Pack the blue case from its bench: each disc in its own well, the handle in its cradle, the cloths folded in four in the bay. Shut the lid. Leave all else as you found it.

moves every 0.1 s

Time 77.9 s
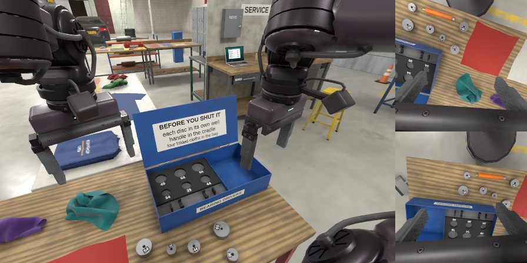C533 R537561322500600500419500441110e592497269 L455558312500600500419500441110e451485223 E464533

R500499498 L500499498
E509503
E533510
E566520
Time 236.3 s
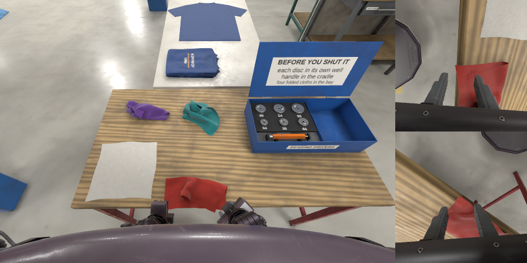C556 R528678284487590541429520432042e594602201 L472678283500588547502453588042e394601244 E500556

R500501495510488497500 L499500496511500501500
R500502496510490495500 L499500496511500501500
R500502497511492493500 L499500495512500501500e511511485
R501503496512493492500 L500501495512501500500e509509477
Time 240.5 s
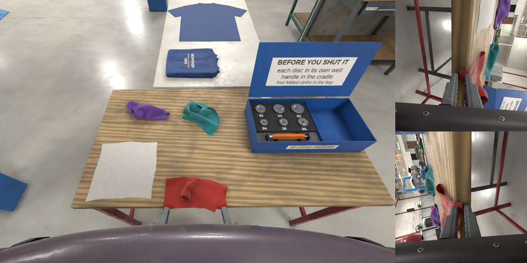C556 R527686286486535593505594466003e587609207 L472686285512534593504406534004e412611216 E500556

R500496502 L500495501
R501495502 L499497503
R500495502 L500497503
L500498502
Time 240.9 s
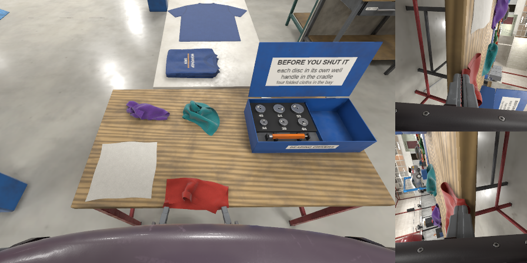C556 R527684286486534593505594466000e588609207 L472684286512534593504406534001e411610216 E500556

hold
hold
hold
hold
R500495500 L500495500
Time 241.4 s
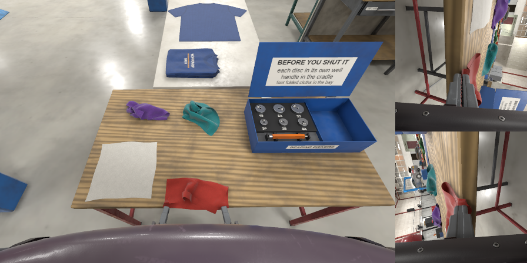C556 R527684286486534593505594466000e588609207 L472684286512534593504406534001e411610216 E500556

R500489500 L500489500
R500486500 L500486500
R500485500 L500485500
R500486499 L500486499e494495493
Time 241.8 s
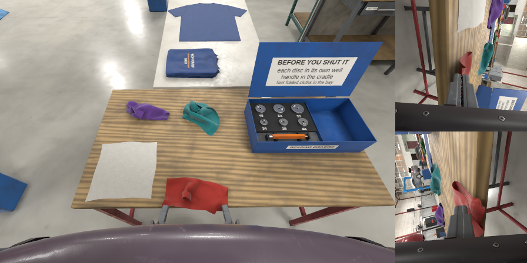C556 R527678286486535593505594466000e591607206 L472678286512535593504406534001e407608216 E500556

R500488499 L500488499e496495491
R500493500 L500493500501500500500
hold
hold
hold
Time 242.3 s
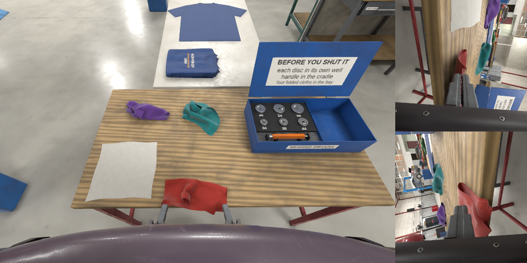C556 R527675286486535593505594466000e593606206 L472675286512534593504406534001e406607214 E500556

R501501493501500500540
R503503486501500500540
R502507484502499501540 L501499499
R501510486505499501540
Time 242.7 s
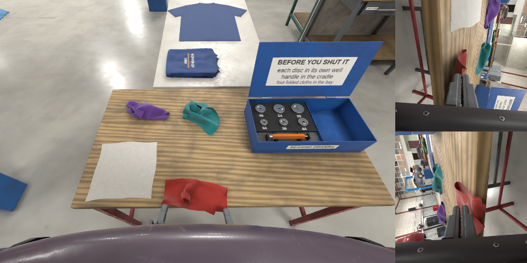C556 R528677282486533593505594468009e592605204 L472675286512534593504406534001e406607214 E500556

R500515491510499501537
R498519496513499502500
R496518499513498502500
R496514500511498502500
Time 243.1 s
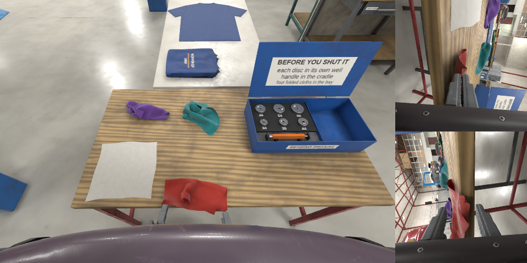C556 R527684279483515597503599485046e580611204 L472675286512534593504406534001e406607214 E500556

R497510503507499501500
R498507506 L500500500
R499504510501500500500
R498502511
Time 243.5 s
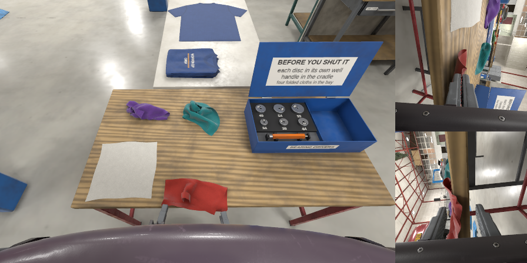C556 R526687282482508598502600492046e572614207 L472675286512534593504406534001e407607214 E500556

R498501511
R498501511
hold
R500500501
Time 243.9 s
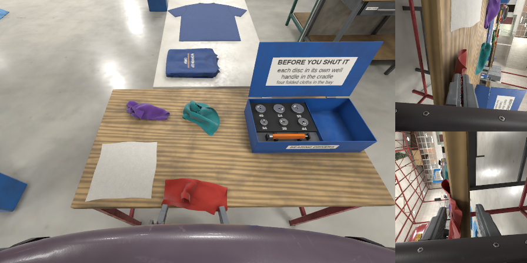C556 R525688286482508598502600492046e571615208 L472675286512534593504406534001e406607214 E500556

hold
hold
R501499500500500500491
R500498500500500500481
R500497500
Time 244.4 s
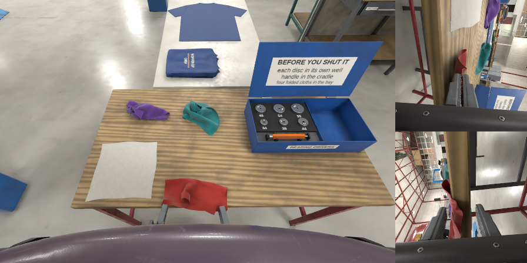C556 R525687286482508598502600492046e572615208 L472675286512534593504406534001e406607214 E500556

R500497500500500500472
R500497500
R500496501500500501479
R501497501
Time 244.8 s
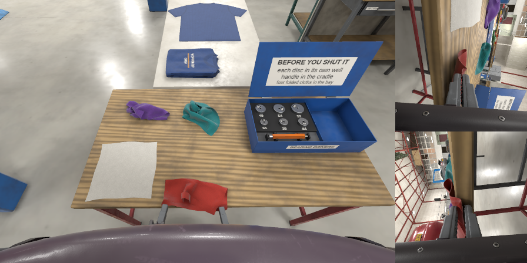C556 R525686286482508598501600492009e574614208 L472675286512534593504406534001e406607214 E500556

R501497500500500500495
R500497500
R500497501
hold
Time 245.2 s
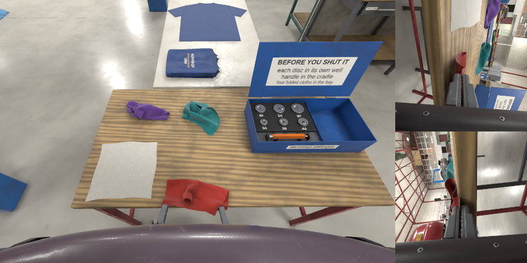C556 R525685286482509598501600492002e575614208 L472675286512534593504406534001e406607214 E500556

hold
hold
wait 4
Re502501505
Re503503509
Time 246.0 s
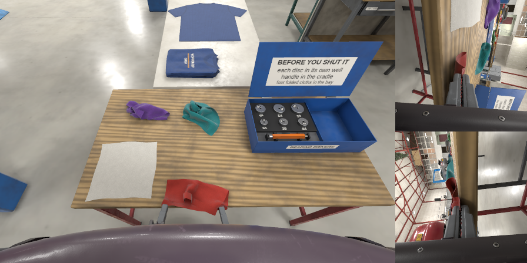C556 R525685287482508598501600492002e575614209 L472675286512534593504406534001e406607214 E500556

hold
R501495500498500499500 L500498500
R501489499496501499500 L500496500
R500485499496501500500 L501496499
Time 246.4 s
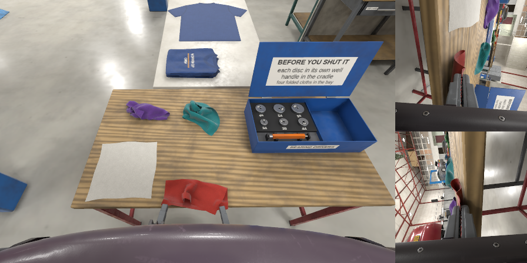C556 R525681286483512598502599488002e580613210 L472674286512534593504406534001e406606214 E500556

R500483499495502499500 L501495499
R501482500495502499500 L500494500
R500482501495501499500 L500493502
R500481506494501499500 L500489506499500500500
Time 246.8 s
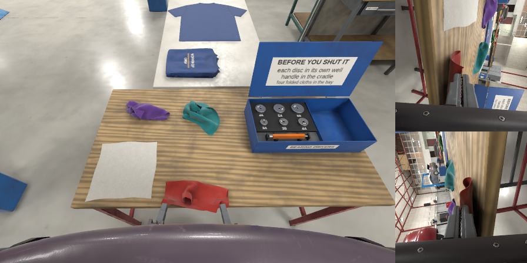C556 R525674287485521597503598479002e588610209 L472671287512534593504406534001e405605214 E500556

R501479511494502499500 L500485511498499500500
R501477516494502500500 L500481516497499501500
R501477518494501500500 L500478518496499501500
R501476519493501499500e515495510 L500478519496499500500
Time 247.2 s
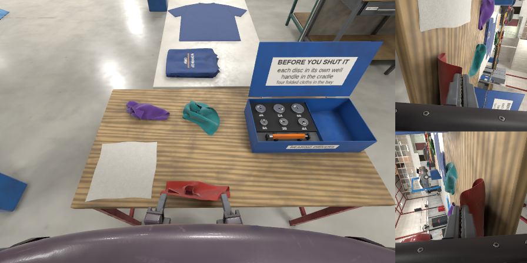C556 R525664294488530594504595470002e595607210 L472663294510539591504408539001e401604216 E500556

R501476519493501499500 L501478519497498500500
R501476519493501499500 L500477519497498500500
R501477519493501499500 L500477518497499500500
R501477519493502499500 L500477519497499501500
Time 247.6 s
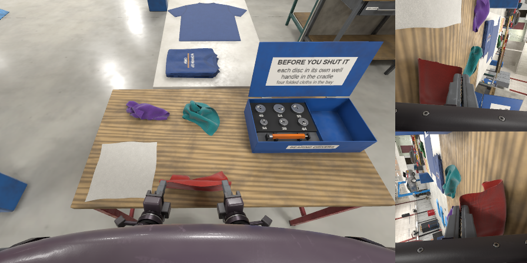C556 R525653303490541591504591459002e599605214 L472653302508544589504410544001e399603219 E500556

R501477519493502499500 L500478519497499501500
R500477520494501500500 L500478520496499500500
R500477521495501500500 L500478521496499500500
R501477521496501499500 L500478521496499500500
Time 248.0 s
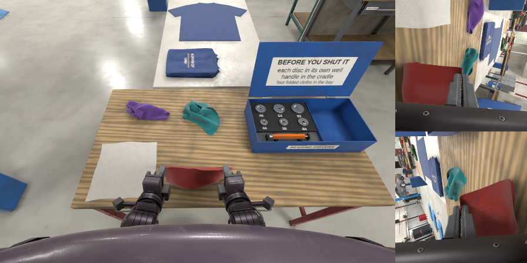C556 R526643312492549587504587451002e598607217 L472643312507549587504413549001e399604222 E500556

R501478522496501499500 L500478521496499500500
R501479521496501500500 L500478522496499500500
R501478521496501500500 L500479522496499500500
R501478522496500500500 L500479521496499500500e509509519
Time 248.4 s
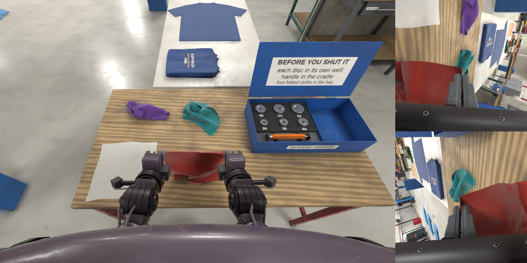C556 R526634322493555583504584445002e593612222 L472634322505555584503416555001e402607228 E500556

R501478522496500500500 L500478521496499501500e511509521
R500478521496501500500 L500478522496499501500e514510521
R500479521496501499500 L501478521495499500500
R501479522496501499500 L500478521495500500500
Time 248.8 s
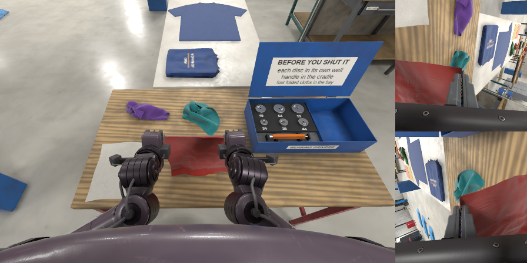C556 R526624332494560580504580440002e585617232 L472624331504561579503420560001e408612237 E500556

R501479522496501499500 L500479521496500500500
R501481518496501500500e474506535 L500482518497499500500
R500485513497501500500e472505526 L501485514498499500500
R500491507e479503514 L501491507e500495524
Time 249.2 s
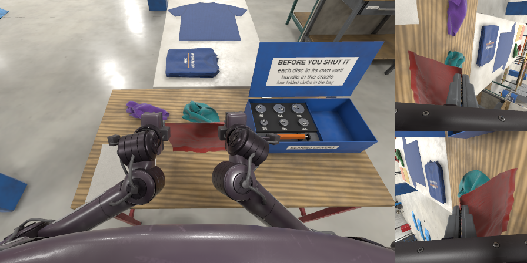C556 R526617339495564577504577436002e573620244 L472617339504564577503423564001e412613249 E500556

L500496501499500500500
hold
R501499498500500500500
hold
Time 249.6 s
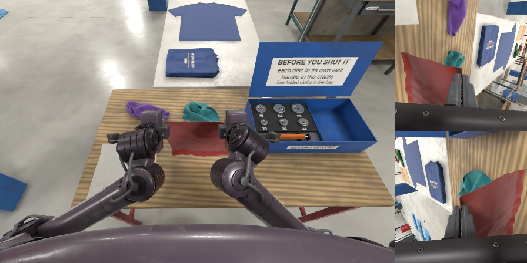C556 R526617340495564577504577436002e571620246 L472617339504564576503423564001e412612252 E500556

L501499499
hold
hold
R500499498
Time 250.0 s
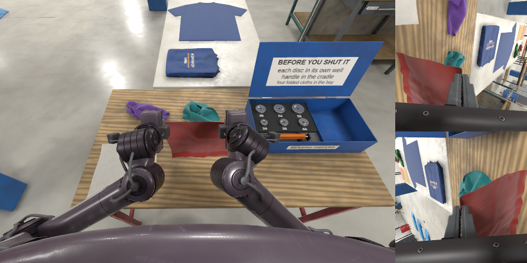C556 R526617340495564577504577436002e571620246 L472617339504564576503424564001e412612252 E500556

hold
R500499498
R500498497 L501499497
hold
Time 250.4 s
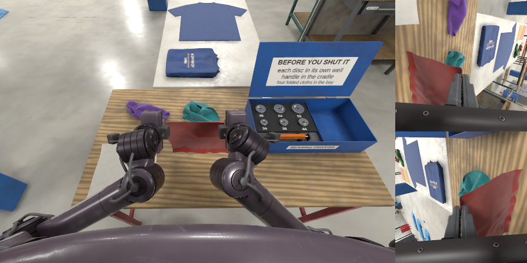C556 R526617339495564577504577436002e571620246 L472617339504564576503423564001e411611253 E500556

hold
hold
hold
hold
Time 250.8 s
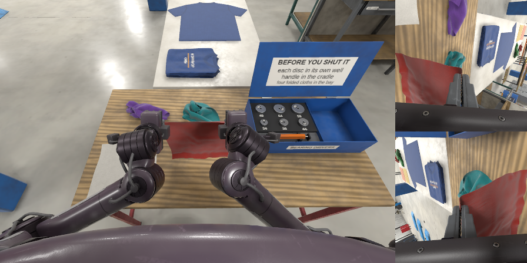C556 R526617339495564577504577436002e571620246 L472617339504564576503423564001e411611253 E500556

hold
hold
hold
hold
